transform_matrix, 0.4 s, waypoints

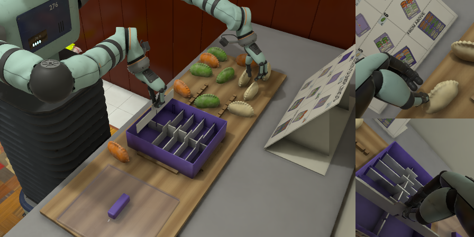R 443 62 140, -2 1 -100, 99 -12 -2, 0, tips 12 30 105, 18 42 105, 3 44 105. L 619 394 102, 0 0 -100, -99 14 0, 14, tips 13 -26 105, 18 -53 105, 3 -52 106. Base. Camera 928 -603 842, -38 62 -68, 85 53 1
right matrix: 0.120 0.993 -0.018 0.443 0.993 -0.120 0.011 0.062 0.009 -0.019 -1.000 0.140; gripper: 0.000; thumb: 0.012 0.030 0.105; index: 0.018 0.042 0.105; middle: 0.003 0.044 0.105
left matrix: -0.144 -0.990 -0.001 0.619 -0.990 0.144 -0.003 0.394 0.003 0.000 -1.000 0.102; gripper: 0.014; thumb: 0.013 -0.026 0.105; index: 0.018 -0.053 0.105; middle: 0.003 -0.052 0.106
base: 0.000 0.000 0.000

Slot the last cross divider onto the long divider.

right matrix: 0.128 0.992 -0.018 0.443 0.992 -0.128 0.012 0.062 0.010 -0.019 -1.000 0.123; thumb: 0.013 0.036 0.103; index: 0.018 0.041 0.105; middle: 0.003 0.043 0.104
left matrix: -0.144 -0.990 -0.001 0.619 -0.990 0.144 -0.002 0.394 0.002 0.000 -1.000 0.102
